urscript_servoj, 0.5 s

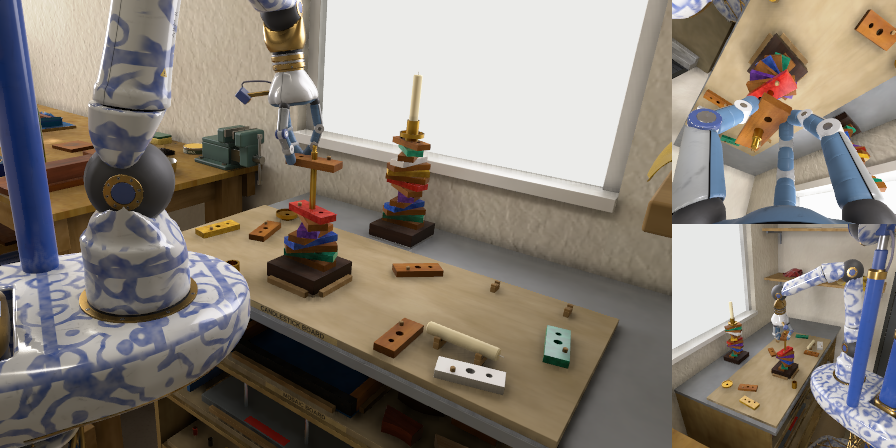R joints 19 6 56 113 -16 64 6, 393 169 265, 12 -12 -99, 79 61 2, 25, tips 0 -40 148, 7 8 148, -8 8 148. Torso joints 576. Base. Camera -49 -721 499, 48 80 -36, 87 -49 5
servoj([0.3389, 0.0989, 0.9738, 1.9647, -0.2808, 1.1113, 0.0996])
rq_move(210)
set_thumb([0.000, -0.040, 0.148])
set_index([0.007, 0.008, 0.148])
set_middle([-0.008, 0.008, 0.148])
set_torso([0.576])
set_base([0.000, 0.000, 0.0000])

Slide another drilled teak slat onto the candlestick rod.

servoj([0.3175, 0.2355, 0.9841, 2.0839, -0.4288, 0.9412, 0.2539])
rq_move(236)
set_thumb([0.000, -0.015, 0.140])
set_index([0.001, -0.008, 0.140])
set_middle([-0.001, -0.009, 0.140])
set_torso([0.575])
set_base([0.000, 0.000, -0.0003])
